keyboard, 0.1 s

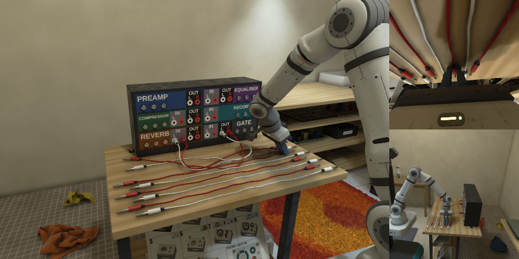R 333 406 850, 50 85 19, -35 -1 94, 11. Base. Camera 422, 0 35 94, 100 1 0

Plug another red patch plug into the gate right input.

> r8 q1 x11
